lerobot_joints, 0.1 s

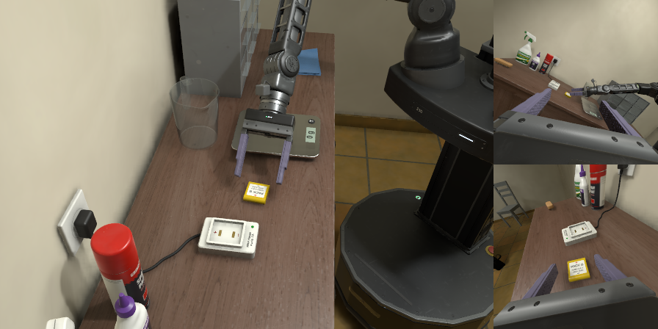R joints 51 48 45 110 -28 0 136, 642 -151 49, 64 50 -59, 62 -78 0, 84. L joints -39 -34 -93 145 46 56 52, 362 230 210, 66 -75 -7, -70 -65 30, 110. Torso joints 545. Camera 1107 420 770, -44 -58 -68, -80 60 0
{"right_j1.pos": 50.9, "right_j2.pos": 47.7, "right_j3.pos": 45.2, "right_j4.pos": 109.8, "right_j5.pos": -27.8, "right_j6.pos": 0.4, "right_j7.pos": 135.5, "right_grip.pos": 76, "left_j1.pos": -38.9, "left_j2.pos": -33.8, "left_j3.pos": -93.3, "left_j4.pos": 144.8, "left_j5.pos": 45.8, "left_j6.pos": 55.9, "left_j7.pos": 52.3, "left_grip.pos": 100, "t1.pos": 544.6}

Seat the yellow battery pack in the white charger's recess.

{"right_j1.pos": 51.5, "right_j2.pos": 48.2, "right_j3.pos": 46.0, "right_j4.pos": 109.5, "right_j5.pos": -27.9, "right_j6.pos": 1.3, "right_j7.pos": 135.3, "right_grip.pos": 76, "left_j1.pos": -38.9, "left_j2.pos": -33.8, "left_j3.pos": -93.3, "left_j4.pos": 144.9, "left_j5.pos": 45.8, "left_j6.pos": 55.9, "left_j7.pos": 52.3, "left_grip.pos": 100, "t1.pos": 544.6}
